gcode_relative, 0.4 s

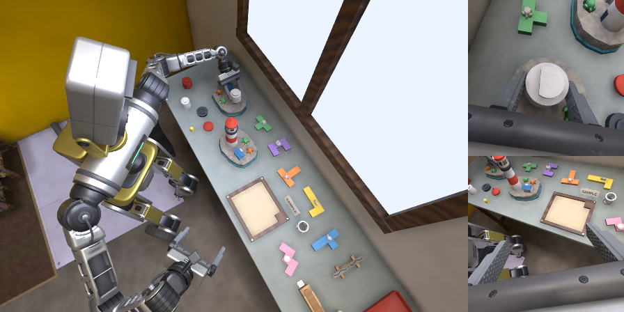R 392 -167 360, 10 73 -67, 99 -14 0, 110. L 237 537 82, 52 -44 -73, -64 -77 0, 55. Base. Camera 495 -199 1175, -13 36 -92, 94 34 0

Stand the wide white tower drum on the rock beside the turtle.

T2 G91 G1 X1.2 Y-1.4 Z-14.3 A0.0 B0.0 C0.0 S49.0
